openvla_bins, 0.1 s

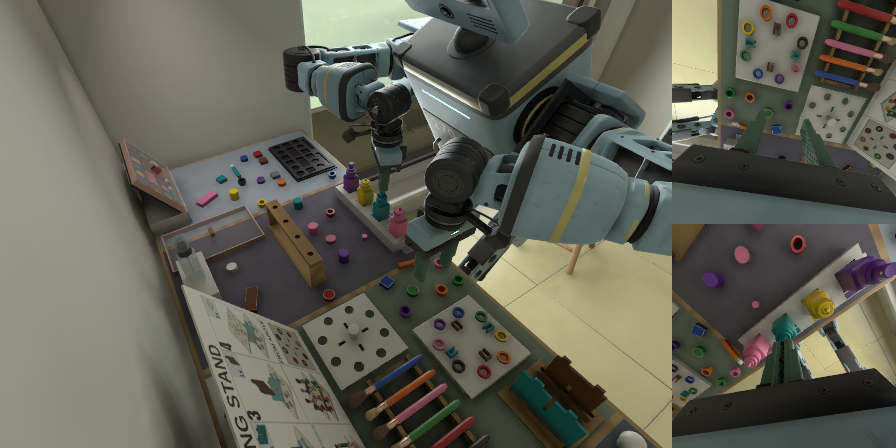R 117 -96 878, 3 74 68, -11 -67 73, 4. L 173 77 632, 3 73 68, -85 37 -36, 48. Base. Camera 666, -3 -73 -68

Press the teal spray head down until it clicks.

128 130 129 129 128 128 16 128 128 128 128 128 128 112 128 128 128
